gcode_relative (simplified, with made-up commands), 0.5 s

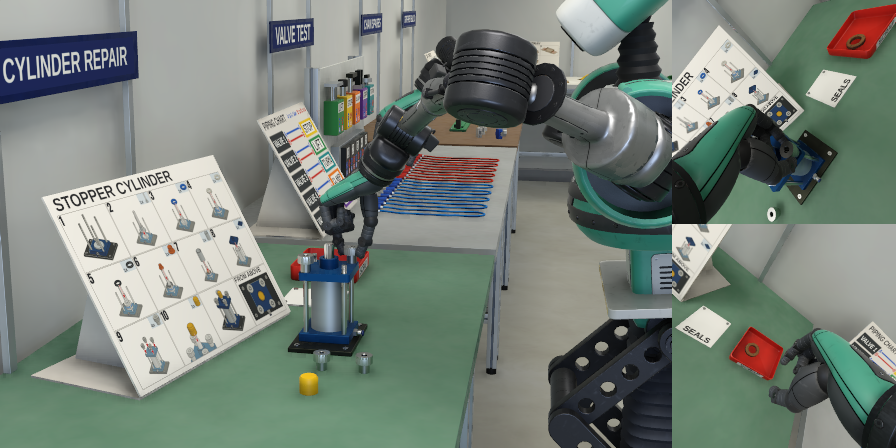R 445 -290 231, 0 0 -100, 100 -1 0, 22, tips 15 22 124, 15 73 126, 7 44 74, -10 40 66, -21 39 59. L 463 71 144, 0 1 -100, -91 41 0, 9, tips 15 -30 124, 15 -63 125, 7 -44 66, -9 -40 58, -21 -41 52. Base. Camera 177 1563 525, 20 -96 -22, -98 -20 0

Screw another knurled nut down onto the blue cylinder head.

T2 G91 G1 X-0.3 Y-0.9 Z0.0 A0.2 B0.1 C-42.0 S0.0
T2 M100 (index) 0.4 1.0 -0.4
T2 M100 (middle) 0.1 -1.1 -2.4
T2 M100 (ring) -0.3 -1.3 -1.0
T2 M100 (little) -0.5 -1.3 -1.9
